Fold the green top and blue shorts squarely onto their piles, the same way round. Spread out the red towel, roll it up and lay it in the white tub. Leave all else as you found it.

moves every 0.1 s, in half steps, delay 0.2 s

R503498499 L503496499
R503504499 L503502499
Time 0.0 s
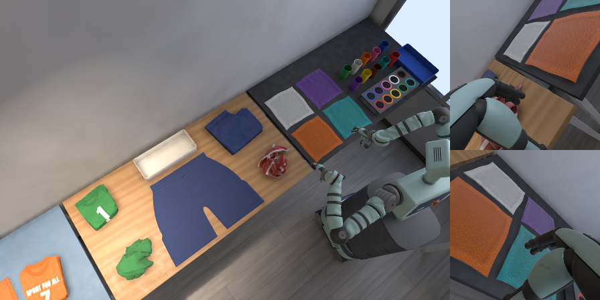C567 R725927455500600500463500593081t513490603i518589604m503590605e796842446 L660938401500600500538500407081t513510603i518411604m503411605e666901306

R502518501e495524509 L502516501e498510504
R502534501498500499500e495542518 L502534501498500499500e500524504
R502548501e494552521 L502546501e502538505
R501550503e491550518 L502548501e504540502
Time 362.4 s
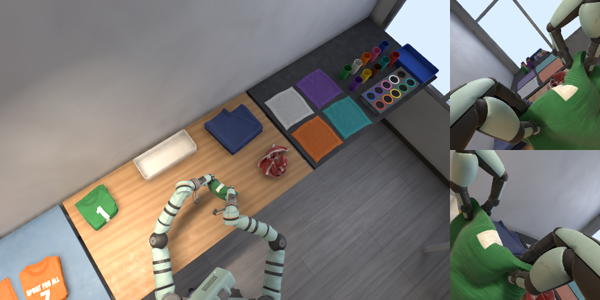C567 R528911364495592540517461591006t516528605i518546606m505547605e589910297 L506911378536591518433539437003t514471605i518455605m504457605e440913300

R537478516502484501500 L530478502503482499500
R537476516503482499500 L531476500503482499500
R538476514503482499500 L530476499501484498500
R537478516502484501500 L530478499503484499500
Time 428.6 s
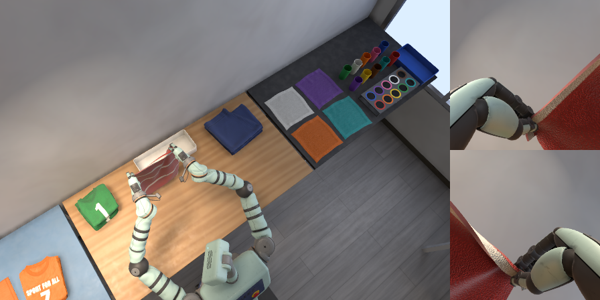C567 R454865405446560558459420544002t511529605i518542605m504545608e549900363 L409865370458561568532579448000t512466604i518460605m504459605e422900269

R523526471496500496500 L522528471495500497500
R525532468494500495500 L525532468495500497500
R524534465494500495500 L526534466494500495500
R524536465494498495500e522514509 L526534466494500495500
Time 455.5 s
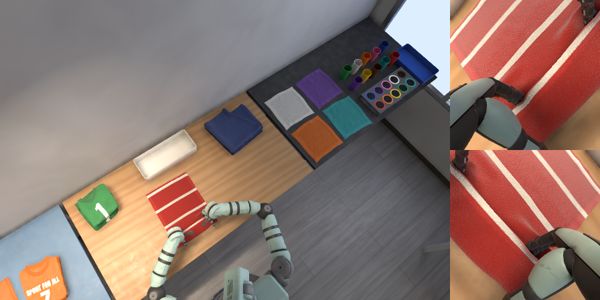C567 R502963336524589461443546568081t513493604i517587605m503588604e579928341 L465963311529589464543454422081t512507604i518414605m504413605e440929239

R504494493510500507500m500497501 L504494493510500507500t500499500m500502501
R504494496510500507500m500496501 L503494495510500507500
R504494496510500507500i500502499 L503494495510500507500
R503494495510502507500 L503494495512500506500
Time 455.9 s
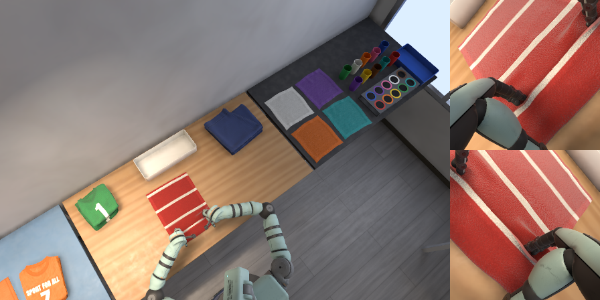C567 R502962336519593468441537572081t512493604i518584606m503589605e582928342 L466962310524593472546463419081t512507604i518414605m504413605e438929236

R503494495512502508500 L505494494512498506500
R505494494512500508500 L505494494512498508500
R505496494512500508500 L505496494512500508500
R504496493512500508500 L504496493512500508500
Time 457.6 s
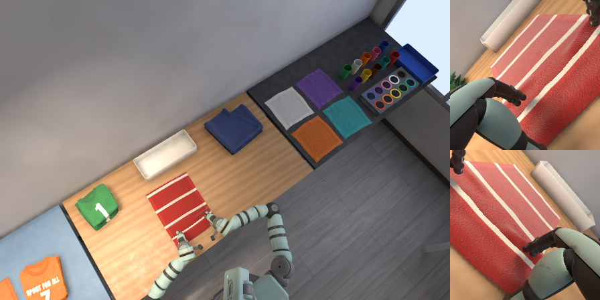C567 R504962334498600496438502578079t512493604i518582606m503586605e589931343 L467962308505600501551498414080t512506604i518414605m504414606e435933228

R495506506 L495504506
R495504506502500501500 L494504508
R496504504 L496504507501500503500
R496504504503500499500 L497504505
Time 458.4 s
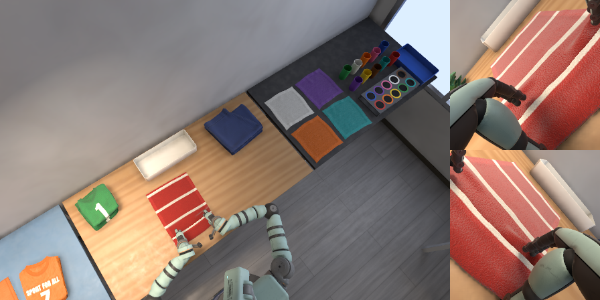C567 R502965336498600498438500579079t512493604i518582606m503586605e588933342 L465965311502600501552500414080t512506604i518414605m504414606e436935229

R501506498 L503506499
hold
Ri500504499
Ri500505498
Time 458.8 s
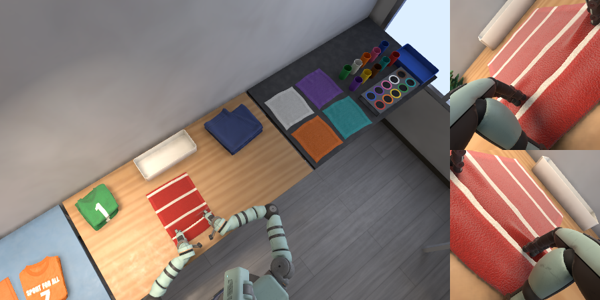C567 R502968337498600498439500579079t512493604i518582606m503586605e588935342 L465968311502600501552500414080t512506604i518414605m504414606e436937229

R502498496t500504500i500503498m500497500 Lt500496500i500501500m500502500
Rt500510500i500495499m500492500 L502496496t500490500i500507500m500508500
R504496496t500513500i500492499m500488500 L504496493t500487500i500511500m500511500
R505496494t500512500i500492499m500488500 L504496493t500488500i500511500m500511500
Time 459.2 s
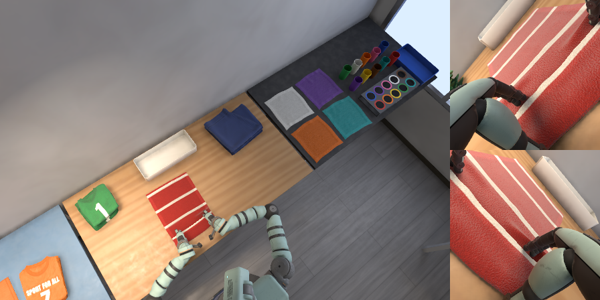C567 R502968336498600498438500579076t512495604i518583606m503584605e588935342 L465968311502600501552500414076t513504604i518415606m504415606e436937229

R505496494t500512500i500491499m500488500 L504498493t500488500i500510500m500511500
R504498493t500506500i500489500m500493500 L505498494t500493500i500510500m500511500
R504498493t500505500i500495500m500495500 L505496494t500495500i500503500m500505500
R505496494t500503500i500495500m500496500 L505496494502500501500i500504500m500505500
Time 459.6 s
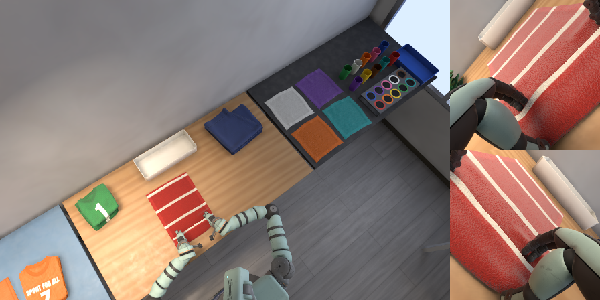C567 R503968336498600498438500579052t512508605i517574605m503571605e588935342 L466968310502600501552500415051t513491604i518428606m504427606e436937228

R505496494499500502500t501507500i500496500 L504496493t501493499i500504499m500502499
R505496494t502521496i500486498m500493498 L504498493t502481496i500513498m500507498
R505496494t503532490i500479495m501488497 L505498494t502472492i500519496m500510497
R504498493t502523493i500484497 L505496494t501482495i500513497m500508498
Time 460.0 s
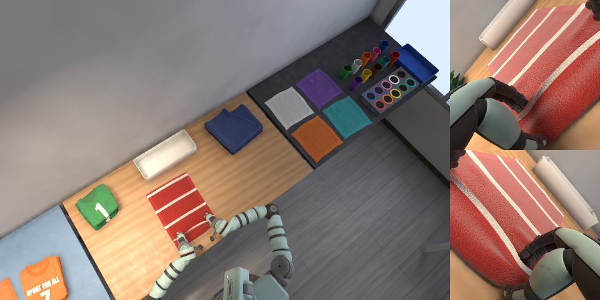C567 R503968334497600498438500579039t513514605i517566605m503565605e589935342 L467968309502600502552501415039t513485604i518434606m504435605e435937227

R503498495t500507498i500494499m500494500 L504496493t500495499i500505499m500505500
R504498496t499498502i500498501 L503498495t499503502i500500501
R505498494t499496502i500499501 L503498495t499505502i500499501
R505498494t499495502i500500501m500499501 L505496494t499505502m500501501
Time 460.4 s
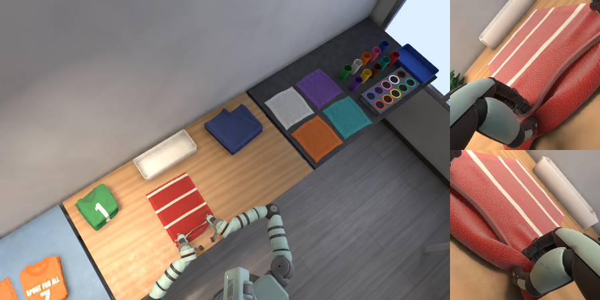C567 R504968333497600498438500579006t515535600i518552603m504555603e589935342 L467968308502600502552501415008t514466600i518448603m504443603e435937227

R504498493 L505496494t499505502i500499501
R503498495t499497501
Rt499497501 Lt500503501
Ri500501500
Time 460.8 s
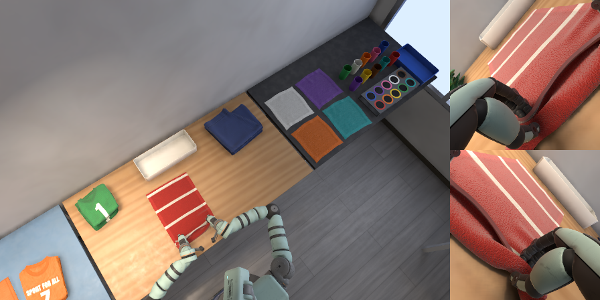C567 R505968332497600498438500579012t514529603i518553605m504554604e590935342 L468968307502600502552501414015t513472603i518446605m504444605e435937227

Li500499500
Rt500499500
hold
Rt500499500 Lt500501500
R502496496t500495501i500505501m500505501 L503498495t500506501i500496501m499496501
R503496495t500485501i500514501m500514501 L504498493t500515501i500487501m499487501
R504496493t500479501i500519501m500518501 L505496494t500521501i500482500m500482500
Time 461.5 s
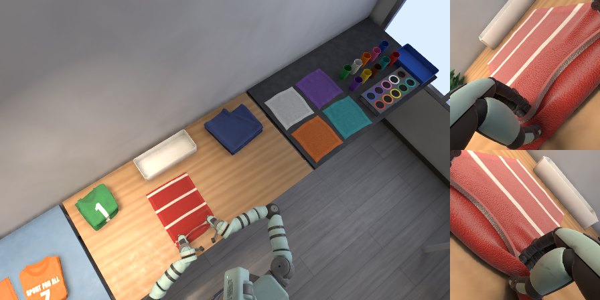C567 R505968332497600498438500579016t513526604i518554605m504554605e590935342 L468968307502600502552501415017t513474604i518445605m504444605e435937227

R505496494t500482500i500516500m500517500 L505496494t500517500i500484499m500484499
R505496494 L505496494m500491499
R504498493 L505498494
R504498493 L505498494t500502500i500499500
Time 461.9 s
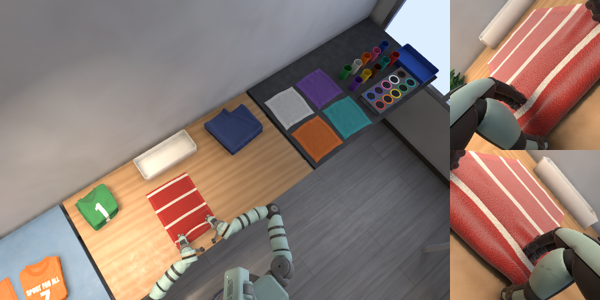C567 R505968332497600498438500579051t513508605i518572606m503571606e590935342 L469968306502600502552501415052t513492605i518428606m503428605e435937226

R505496494 L504496493
R505496494 L504496493
R504496493 L505496494
R504496493 L505498494
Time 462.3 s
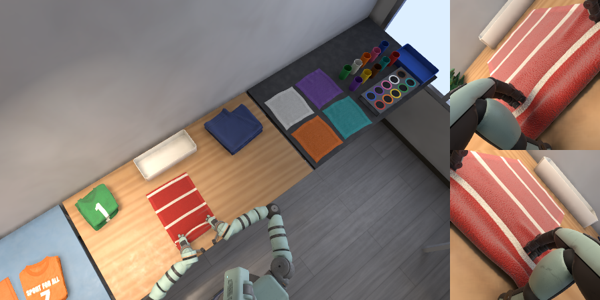C567 R506968330497600498438500579060t513503605i518575606m503576605e590934342 L469968305502600502552501415060t513497605i518424605m503424605e435937226

R504496493 L505496494
R505496494 L505496494
R505496494 L505496494
R504498493 L505498494
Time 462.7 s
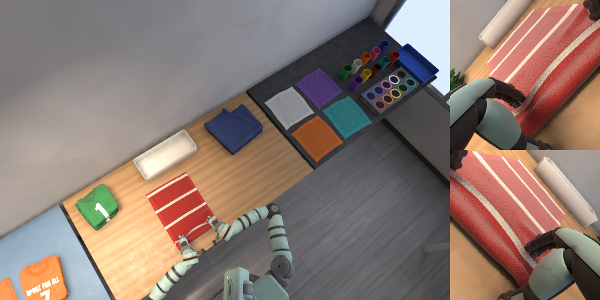C567 R507968329497600498438500579060t513503605i518575606m503576605e590934342 L470968304502600502552501415060t513497605i518424605m503424605e434937226

R503498495 L503498495
L502496496
hold
hold
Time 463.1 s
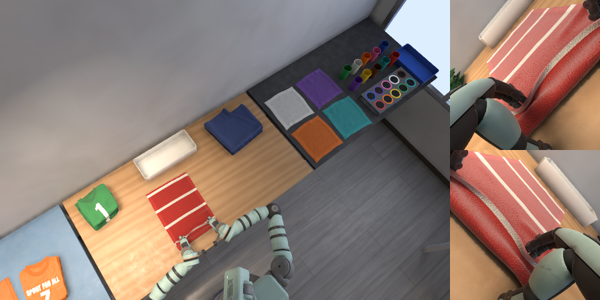C567 R508968328497600498438500579060t513503605i518575606m503576605e591934342 L471968303502600502552501415060t513497605i518424605m503424605e434936225

hold
R500494500504500502500t500497500i500503500m500503500 L500496500t500503500i500497500m500497500
R498494504 L498494504502500501500
R497494505504500502500 L497494505504500502500e504514502
R497494505504500502500 L496494507504500502500
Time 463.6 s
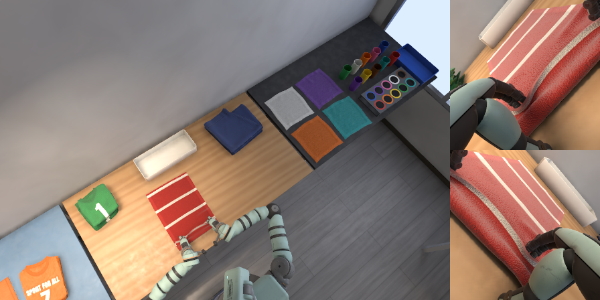C567 R507968329497600499438499579061t513503605i518576606m503576605e591934342 L471968303502600502552501415061t513498605i518424605m503424605e434936225

R496494504505500503500 L495496506504500502500
R496494504505500503500 L496494504505498503500
R498492504504500504500 L498490504505498503500
R499488502504500504500 L501488503505500503500
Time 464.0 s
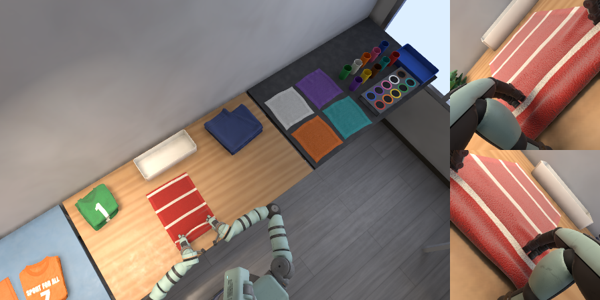C567 R506967330495600502438495579065t513500605i518578606m503579605e590934342 L470967305501600504552503415066t513500605i518421605m503422605e435938226

R500488500504500504500 L500488500507500504500
R500488500506500505500 L498488499507500504500
R500488500507500504500 L499488502505500503500
R500488500505500503500 L501490503505500503500
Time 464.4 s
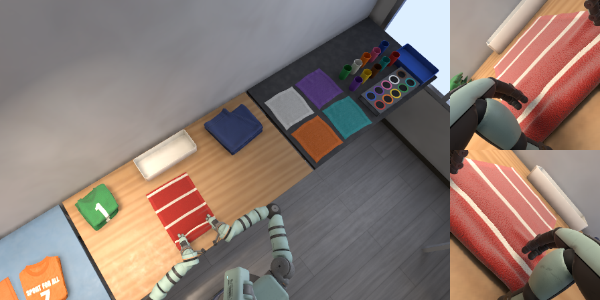C567 R506965331492599506439490578066t513500605i518578606m503579605e591934342 L469965306498600510552509415066t513500605i518421605m503422605e434938225

R500492500 L500492500
hold
hold
R501496498
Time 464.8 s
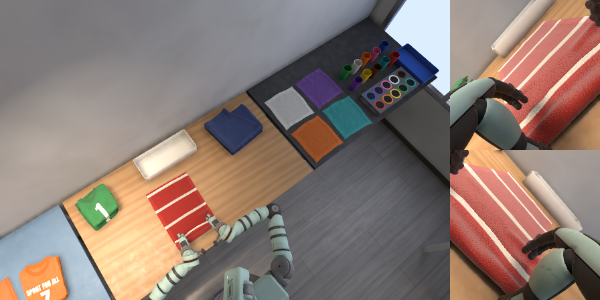C567 R505964332490599509439487578066t513500605i518578606m503579605e591934342 L469964307497599513552512416066t513500605i518421605m503422605e434938225

Rt500503500i500499500m500497500 Lt500498500i500503500m500503500
R501498498498500499500t500505500i500497500m500495500 L501498498497500501500t500496500i500506500m500506500
R504500497496500498500m500495500 L501500498t500496500
R504500496496500498500t500505500i500496500m500495500 L501500498496500498500t500496500i500505500m500505500
R504500496496500498500t500504500i500496500m500496500 L502500496495500497500t500496500
R504500497495500497500 L502500496t499500500i500501500m500500501
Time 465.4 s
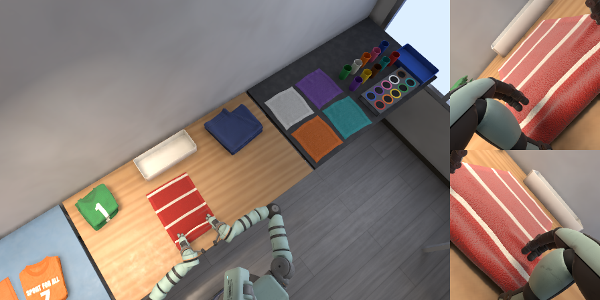C567 R505964332491599508439488578059t513504605i518576606m503574605e591934342 L468964306496599511552512415058t513497605i518426605m503426605e434938225

R504502497495500497500t500501500i500501500m500499500 L501500498496500498500t500492500i500506500m500503500
R502502496t500506500i500497500m500498500 L501502498t500499500i500501500m500501500
R501502498t500501500i500499500m500500499 L501502498t500495500i500503500m500502500
R501502498t500503500m500499500 L501502498t500501500i500498500m500499500
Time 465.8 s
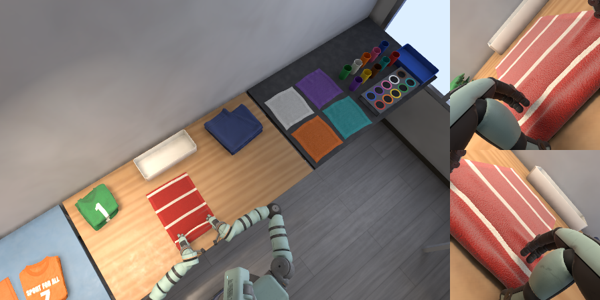C567 R506965331493600504439492579052t513507605i518573606m503571605e591934342 L468965306498600508552508415052t512494605i518430605m503429605e435937226

R502502496t500498500i500499500m500501500 L501502498
R502502496 L502502496
L502500496
R501500498 L501500498
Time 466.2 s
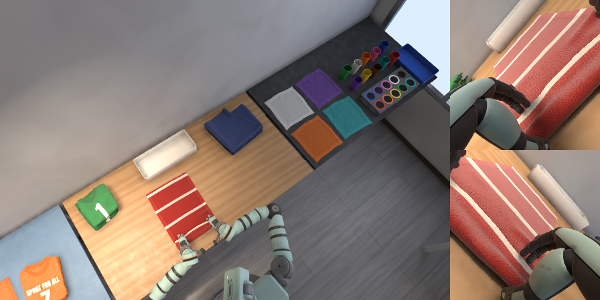C567 R506966331493600504439493579048t513510605i518571606m504570605e591934342 L468967306498600508552507415049t513491605i518430605m503429605e435938225

R501502498 L501502498
hold
hold
hold
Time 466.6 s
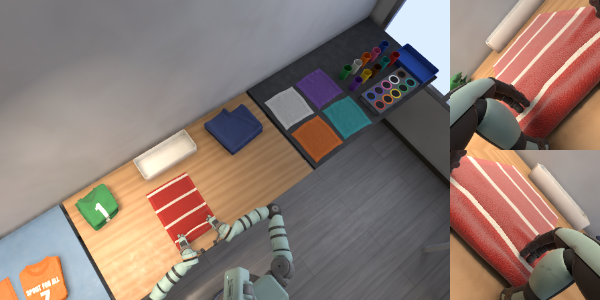C567 R506967331493600504439493579050t513509605i518570606m503571605e592935342 L468967306498600508552507415050t513492605i518430605m503429605e435939225

R501498498 L501498498
R501500498 L501500498
R501502498 L503500499
R501502498 L503500499
R501502498 L501502498
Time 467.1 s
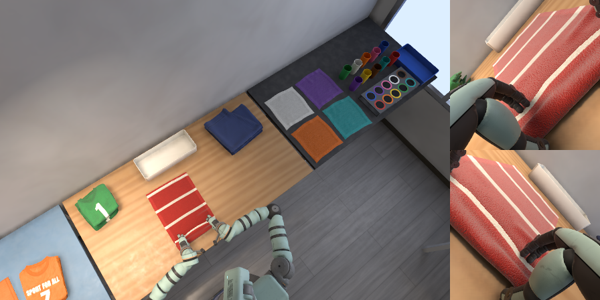C567 R506968331493600504439492579050t513509605i518570606m503571605e592936342 L468968306498600508552507415050t513492605i518430605m503429605e435939225

R501502498 L501502498
R501502498 L501502498
R501502498 L500502500
L500502500m500501500
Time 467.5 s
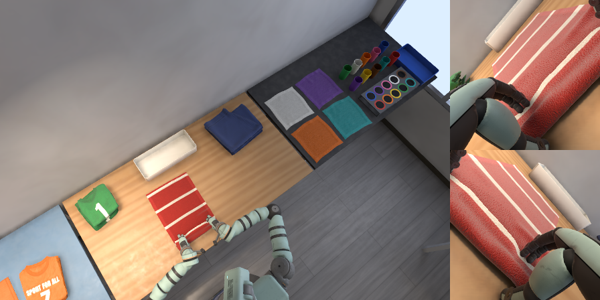C567 R506969331492600504439492579050t513509605i518570606m503571605e592936342 L468969306498600508552507415050t513492605i518430605m503429605e435940225

R501502498i500500499
hold
Rt499499500 Lm500500501
L501502498i500499501
hold
Rt499498500 Li500499500
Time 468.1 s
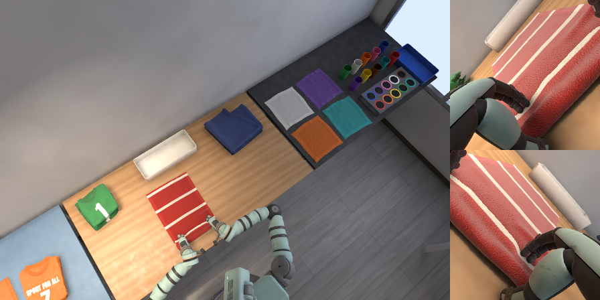C567 R506969331492600504439492579050t513509605i518571605m503571605e592936342 L468969306498600508552508415050t513492605i518430605m503429605e435940225

Ri500500501m500499501
hold
R500502500499500497500t500504500i500494500m500495500 L500502500498502499500t500496500i500504500m500505500
R499502502496500496500t500505500i500495500m500495500 L499500502496502496500i500505500
R498500504494500495500i500495500m500495500 L498498504494500495500t500496500m500505500
R498500504494498495500t500504500i500495500m500495500 L499498506492500494500t500496500i500505500m500505500
R497500505494498495500t500504500i500495500m500495500 L499498506492500494500t500496500i500505500m500505500
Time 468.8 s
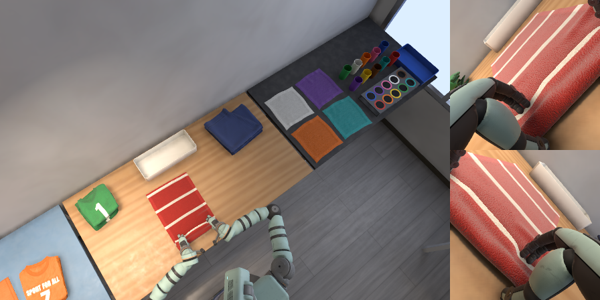C567 R506969331494600503439494579045t513511605i518568605m504568605e591936342 L468969306499600507552506415046t513490605i518432605m503431605e435940225

R497500505494500495500t500504500i500495500m500495500 L498498504493500496500t500496500i500505500m500505500
R498500504492500494500t500504500i500495500m500495500 L498498504493500496500t500496500i500505500m500505500
R496500503492500494500t500504500i500495500m500495500 L497498505492500494500t500496500i500505500m500505500
R496500503494500495500t500504500i500495500m500496500 L497500505492500494500t500495500i500506500m500505500
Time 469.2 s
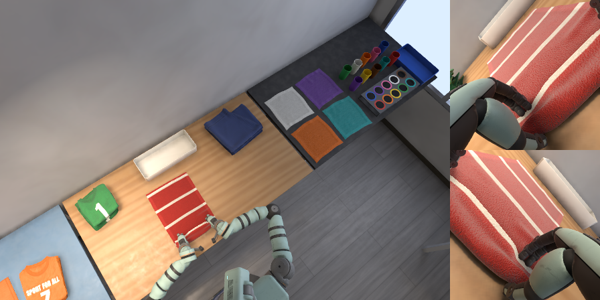C567 R505968333497600499438499579035t513516605i518563605m504563605e590935342 L467969308502600502552500414037t513486605i518437605m503436605e435938227

R496500503494500495500t500504500i500495500m500496501 L498500504493502496500t500495500i500506500m500505500
R498500504492500494500t500505500i500495500m500496501 L498500504493502496500t500495500i500506500m500504501
R497500505492500494500t499505500i500495500m500496501 L497500505494500495500t500494500i500506500m500504501
R496502504494500495500t499505500i500495500m500495500 L497500505493500496500t499494499i500506499m500505500
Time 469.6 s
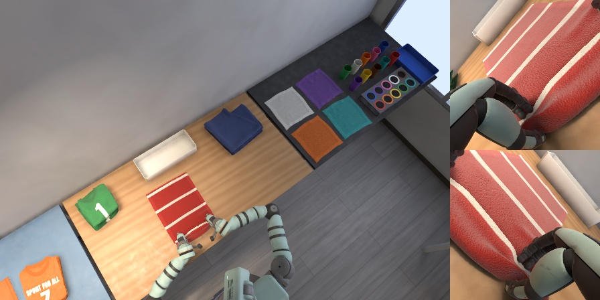C567 R504968334501600494438506578026t513519605i518558605m504558605e589934342 L467968309506600496551494414027t513481605i518443606m503442605e436937228

R496502503494500495500t499505500i500495500m500495500 L498500504491500495500t499494500i500506500m500505500
R498502504494500495500t499506500i500495500m500495500 L500500504492500494500t500495500i500506500m500505500
R498502504494498495500t500506500i500495500m500495500 L498500504494500495500t500495500i500505500m500505500
R496500504494498495500t500506499i500495500m500495500 L497502505493500496500t500493499i500507499m500505500
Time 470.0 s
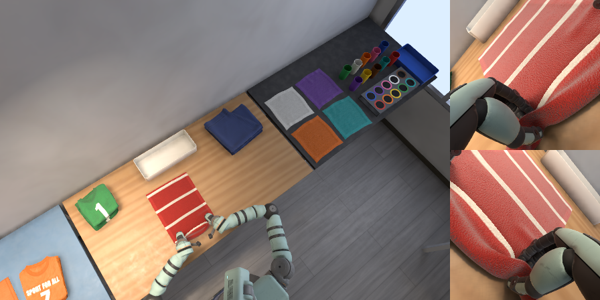C567 R503968335505599489439512578015t513525605i518552605m504552605e587933342 L466968310509599491551488415015t513475605i518449605m503448605e436936230

R496502504493500496500t500507499i500495500m500495500 L499502506493500496500t500492499i500507499m500505500
R498502504495500497500t500507499i500495500m500495500 L498500504495500497500t500497499i500506499m500505500
Rt500502499i500495500m500495500 Li500503500m500505500
Ri500495499m500495500 L501502498i500501500m500506500
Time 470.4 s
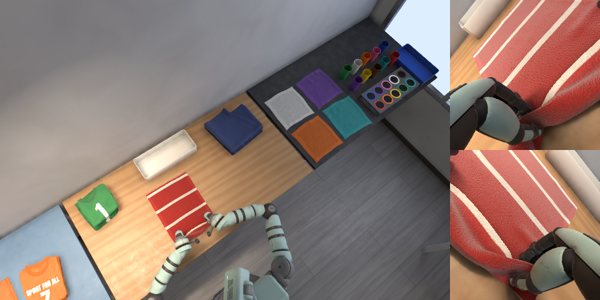C567 R502968336509598484439518577005t513528605i518546605m504546605e585933342 L465968311512598486550482416008t513474605i518454606m503453605e437935232

Rt500503499i500494499m500494500 Lm500506499
Rt500506498i499498499m500499499 Lt500494499i500502499m500503499
Rt501520494i498490496m500496497 Lt501480494i499511495m501505497
Rt503534485i497482491m501491494 Lt503467486i497519490m501509494
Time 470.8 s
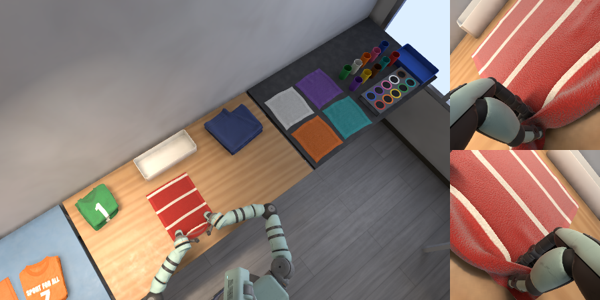C567 R502968336509598483439519577004t513525605i518542605m504542606e585933342 L465968312513598485550481416006t513476605i518457606m503458606e437935233

Rt506542478i497476486m501487493 Lt505458478i496524486m501513492
Rm501488493
hold
L501500498i496525485
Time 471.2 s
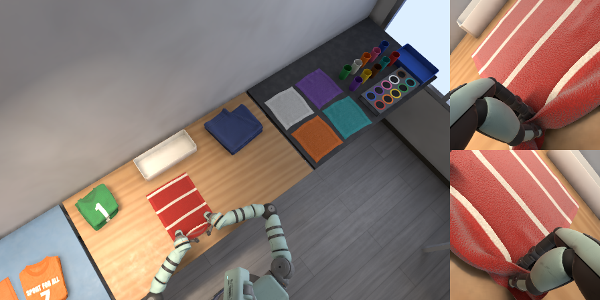C567 R502968336509598483439519577001t513527605i518541605m503540605e585933342 L465968311513598485550481416002t513474605i519459605m504459605e437935233

R502496496498500499500t505541477 L502498496498500499500
R504492496497500496500 L504494493497500496500t505460478
R505490494496500496500 L505490489496500496500
R504486493495500497500m501488493 L505488489m501513493
R505484494496500498500i496475485 L507486490496500498500
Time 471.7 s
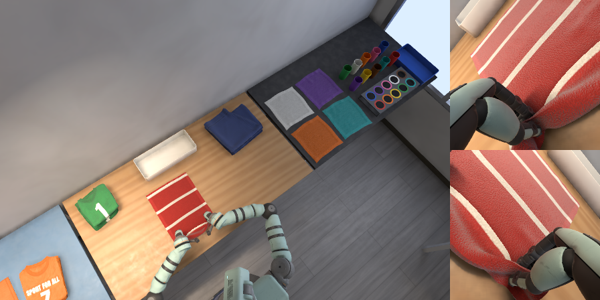C567 R503968336511598482439521576001t513528605i518541605m504540605e585932342 L465968311514598484550479416002t513473605i518458605m504459605e437934233

R505486494496500498500 L506486492495500497500
R506488492493500496500 L505488491496500496500i496526484
R505490494491500495500 L505490491494500495500
R505490494494500495500 L504490493492502494500
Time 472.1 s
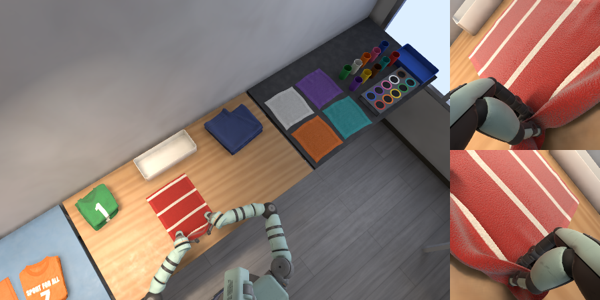C567 R504965335512597479440524576000t513528605i518541605m503539605e585930342 L467966309516597481549475417001t513473605i518459605m503460605e437932233

R506490492494500495500 L505490494492502494500
R506490492491500495500m502489493 L505490491492500494500
R505490494491500495500 L505490491491500495500
R505490494492498494500 L505488491491500495500
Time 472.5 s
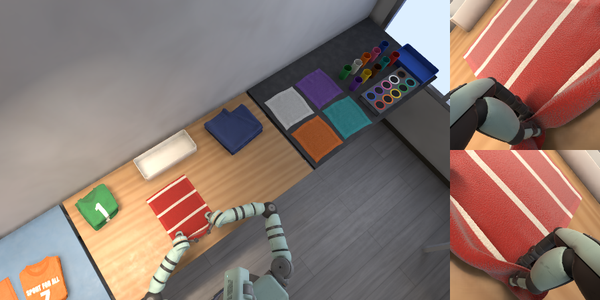C567 R505964333516595473441531574000t513528605i518541605m503539605e584927342 L467964308520595476547469418001t513473605i518459605m503460605e437930233

R505490494492498494500 L505490491492500494500
R505492494 L503492495
Rt505541477
hold
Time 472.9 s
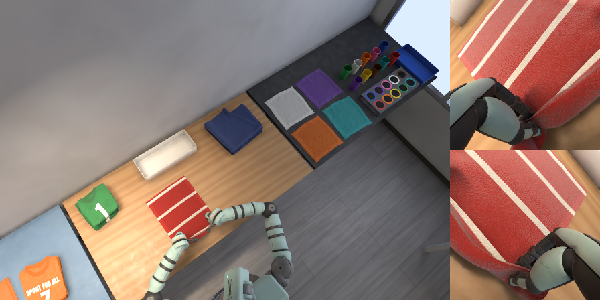C567 R506962332520592467442538571000t513528605i518541605m503539605e584925342 L468962306524592469546462420001t513473605i518459605m503460605e437927234

hold
hold
hold
R500498500
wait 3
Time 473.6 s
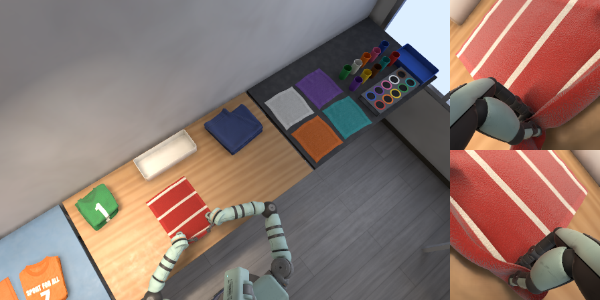C567 R506962332521592467442539571000t513528605i518541605m503539605e584925342 L468962306524592469546461420001t513473605i518459605m503460605e437927234

R500500500496498496500 L501500498495500497500
R497500501490496493500 L499500497492498494500
R496500503490496493500 L499500497490496493500
R496500503490496493500 L499500497490496493500
R497500501490496493500 L501500498490498493500
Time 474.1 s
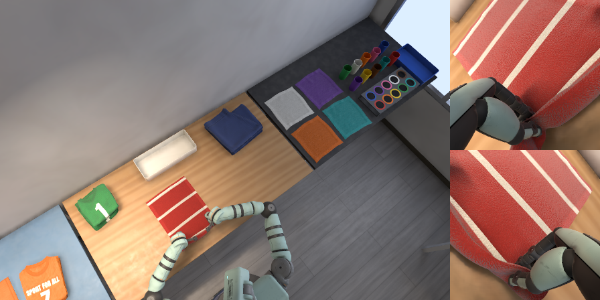C567 R506962332524590464442543569000t513528605i518541605m503539605e583925342 L468962306527590466545457422001t513473605i518459605m503460605e438927234

R497500501490496493500 L502500496488498492500
R498500504490496493500 L500500496488496492500
R498500504490496493500 L499500497490496493500
R497500501490496493500 L499500497490498493500
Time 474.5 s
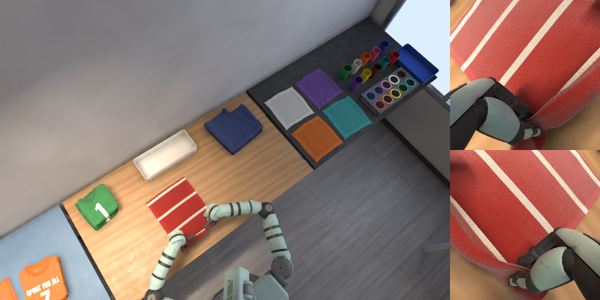C567 R505963333530585458442552563000t513528605i518541605m503539605e579925342 L468963305533586460544449427001t513473605i518459605m503460605e438926236

R497500501490496493500 L499500497490498493500
R496500503490496493500 L501502498490498493500
R496500503490496493500 L501502498490498493500
R496502503492498494500 L497502501492498494500i496525485
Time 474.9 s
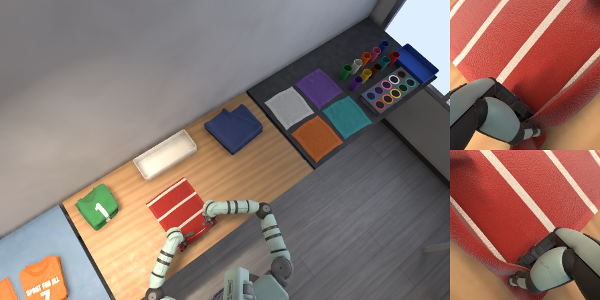C567 R504963334536580452444560557000t513527605i518541605m503539605e576925341 L468963305538580454543440432001t513473605i518459605m503461605e439925238

R496504504492500494500 L496502504492500494500
R496504504492498494500 L496504504492500494500
R497504505494498495500 L496504504494500495500t506459478m502512493
R497504505494500495500 L496504504494502495500
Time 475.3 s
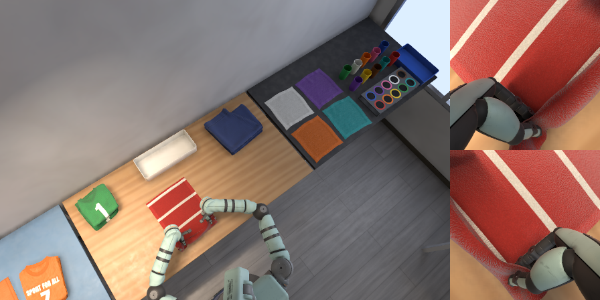C567 R503965335542573446447568551000t513527605i518541605m503539605e571925339 L467965306543574448539433437000t512473605i518460605m503461605e442925241

R496504504494500495500 L496504504492502494500
R496504504494500495500 L496504504492500494500t506458477
R496504504494498495500 L497502505494500495500
L499500502
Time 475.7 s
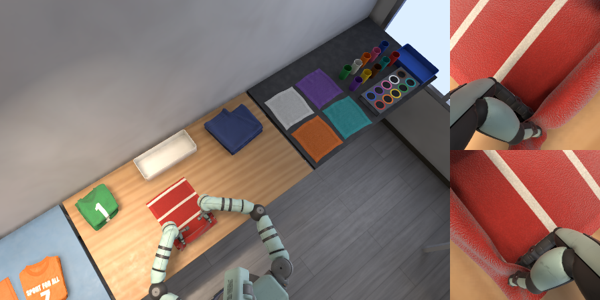C567 R502966336545569443449572548000t513527605i518541605m503539604e568925338 L466966307546569444536428440000t512474605i518460605m503461605e443926243

R501498498498500499500
R503496499 L502496496500500500500
hold
hold
